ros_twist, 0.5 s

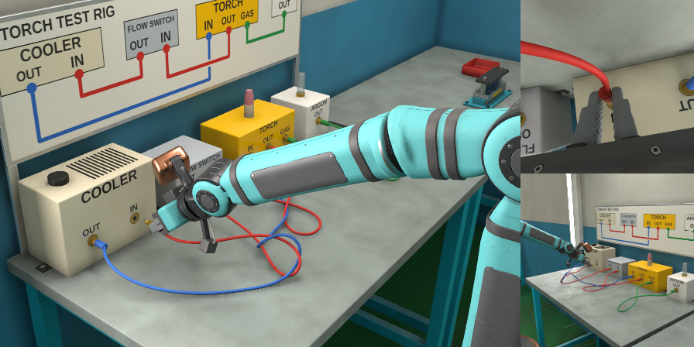R 688 -247 67, 69 -31 -65, 40 92 -1, 13. Camera 220 771 750, 22 -86 -45, -97 -26 2

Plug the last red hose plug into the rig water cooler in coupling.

twist: {linear: {x: 0.012, y: -0.005, z: -0.002}, angular: {x: 0.00, y: 0.00, z: 0.00}}
gripper: {position: 0.000}
